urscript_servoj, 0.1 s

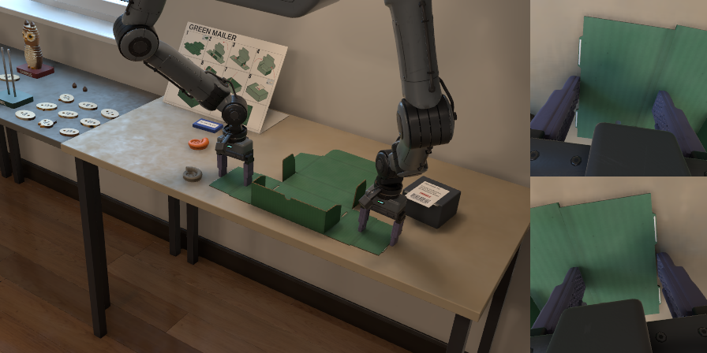R joints -14 24 -29 78 -24 -50 55, 221 -229 14, 0 4 -100, -2 -100 -4, 80. L joints -13 25 -30 78 -25 -49 54, 227 231 14, 0 -4 -100, -2 -100 4, 81. Torso joints 749. Base. Camera -1133 -727 973, 73 46 -50, 55 -83 5
servoj([-0.2518, 0.4178, -0.4992, 1.3659, -0.4137, -0.8659, 0.9513]) # right
rq_move(37) # right
servoj([-0.2268, 0.4297, -0.5160, 1.3539, -0.4325, -0.8617, 0.9427]) # left
rq_move(36) # left
set_torso([0.749])
set_base([0.000, 0.000, 0.0000])

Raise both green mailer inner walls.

servoj([-0.2533, 0.4114, -0.4981, 1.3663, -0.4217, -0.8579, 0.9516]) # right
rq_move(38) # right
servoj([-0.2287, 0.4252, -0.5123, 1.3538, -0.4389, -0.8519, 0.9447]) # left
rq_move(37) # left
